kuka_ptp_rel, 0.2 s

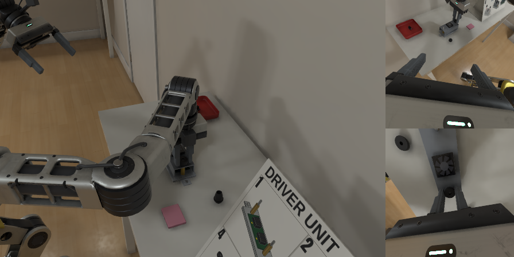R joints 95 56 -90 86 -87 95 -39, 489 -329 863, 0 0 -100, 94 -35 0, 24. L joints 73 44 -34 125 -82 83 6, 370 65 1049, 27 -73 -63, -95 -31 -5, 110. Torso joints 275. Camera 35 -808 1450, 57 56 -59, 71 -70 2

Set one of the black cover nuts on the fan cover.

R: PTP_REL {A1 0.17, A2 -0.01, A3 -0.30, A4 -0.09, A5 0.19, A6 -0.16, A7 23.86}
R: GRIP(0.0)
